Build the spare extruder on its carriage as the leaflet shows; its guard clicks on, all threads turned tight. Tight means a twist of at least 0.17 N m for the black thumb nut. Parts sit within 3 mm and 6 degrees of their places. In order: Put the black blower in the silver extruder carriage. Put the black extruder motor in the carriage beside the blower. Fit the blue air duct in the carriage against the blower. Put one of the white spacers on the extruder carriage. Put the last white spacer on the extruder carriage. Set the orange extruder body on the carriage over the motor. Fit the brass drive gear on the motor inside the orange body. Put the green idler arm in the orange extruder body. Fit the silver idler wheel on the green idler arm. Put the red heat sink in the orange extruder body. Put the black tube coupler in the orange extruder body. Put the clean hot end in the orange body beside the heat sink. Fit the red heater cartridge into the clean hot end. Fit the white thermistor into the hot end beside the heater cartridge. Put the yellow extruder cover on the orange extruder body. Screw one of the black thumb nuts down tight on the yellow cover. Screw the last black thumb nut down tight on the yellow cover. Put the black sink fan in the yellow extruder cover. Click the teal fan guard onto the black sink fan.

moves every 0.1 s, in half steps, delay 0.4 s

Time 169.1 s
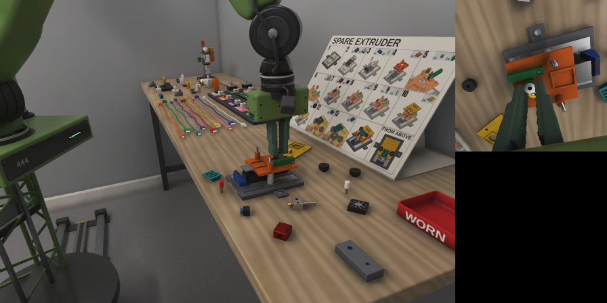C523 R521570395501600500406501467013e454414413

hold
R500502500500500500510
R500502500500500500505
hold
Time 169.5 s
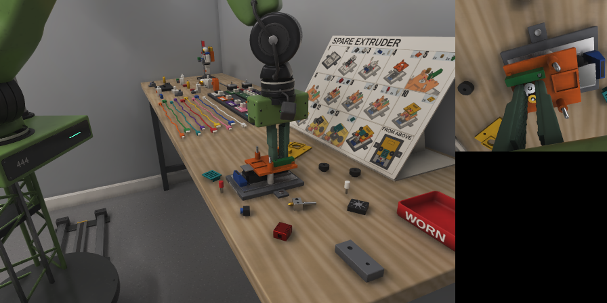C523 R521573395501600500406501467013e456415412

R503504500
hold
R501488502
R502470499
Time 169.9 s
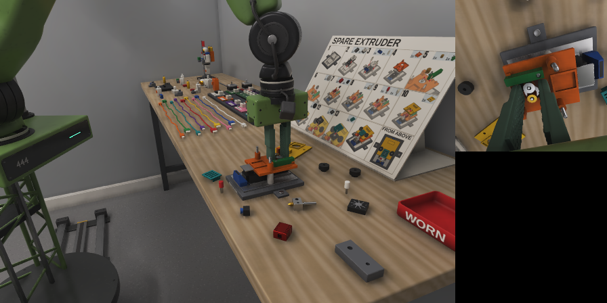C523 R521573395501600500406501467018e455415412

R500456490500506500500
R497454477500514500516
R492470448500528500500
R487488416501544502500
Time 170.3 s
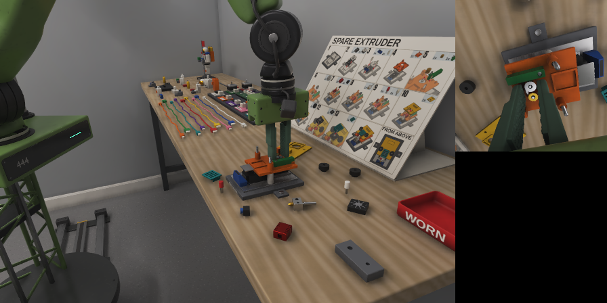C523 R521571395501600500406501467018e455415412

R487510393501554502500
R486522384500558500500
R485532387500558500500
R487540393498554501500
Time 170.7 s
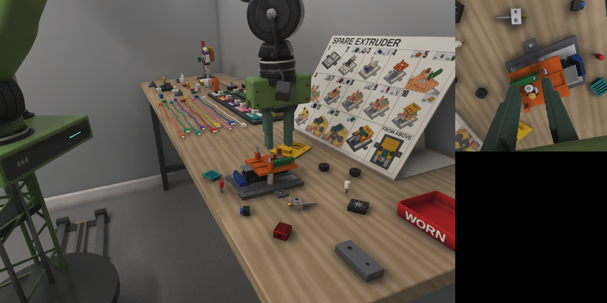C523 R520563386501600500401501483034e450410410

R488546410498546501500
R491544431500536500500
R495538455500524500500
R497530477499514498500
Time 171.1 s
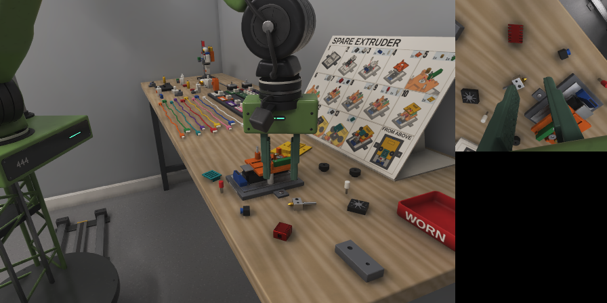C523 R517568361500600501404500527034e449415394

R500516490
R499506496
R500502500498500501500
hold
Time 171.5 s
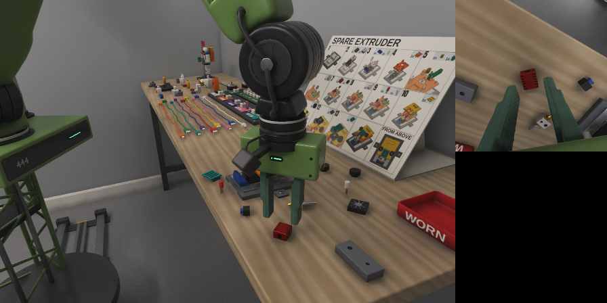C523 R515577348500600501413500549034e452423382

hold
R500510500500502500500
R500520500
R500524500
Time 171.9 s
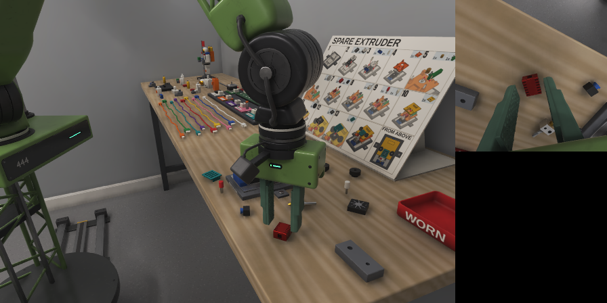C523 R515579347500600500414500550034e452424381

R500518500
R500510500
hold
hold
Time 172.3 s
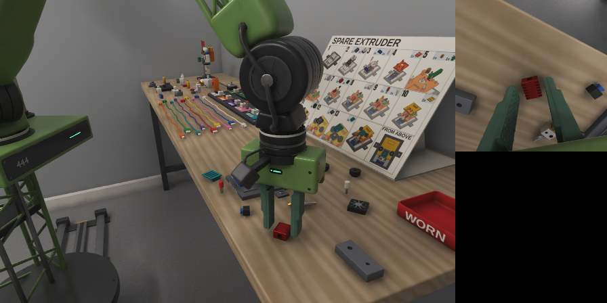C523 R515582347500600500414500551034e454426381

R500500500502500499484
hold
hold
hold
hold
